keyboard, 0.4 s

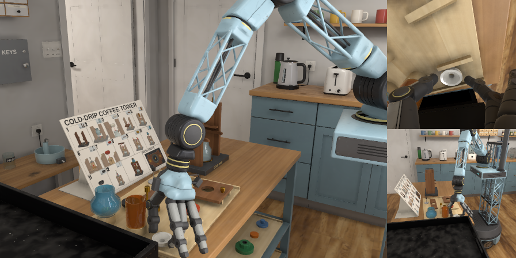R -73 518 808, -20 97 -17, 64 0 -77, 61, tips 0 -43 176, 30 125 157, 0 41 178, -30 122 159. Camera 1358, 0 28 96, 100 -1 0

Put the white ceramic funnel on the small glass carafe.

> f9
